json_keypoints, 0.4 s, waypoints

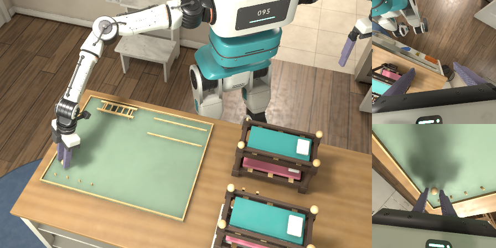R 270 -822 28, 12 -32 -94, 93 36 0, 36. L 380 280 333, 0 0 -100, 0 100 0, 128. Base. Camera 1118 -606 1235, -57 19 -80, 31 95 0
{"right": {"points": [256.0, -784.1, 140.6, 244.3, -832.4, 27.9, 296.6, -812.5, 27.8]}, "left": {"points": [380.2, 280.0, 453.5, 380.2, 354.0, 333.5, 380.3, 206.0, 333.5]}, "base": [0.0, 0.0, 0.000]}

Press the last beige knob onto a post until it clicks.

{"right": {"points": [256.2, -783.9, 136.6, 244.6, -832.2, 23.9, 296.9, -812.2, 23.8]}, "base": [0.1, 0.0, 0.000]}
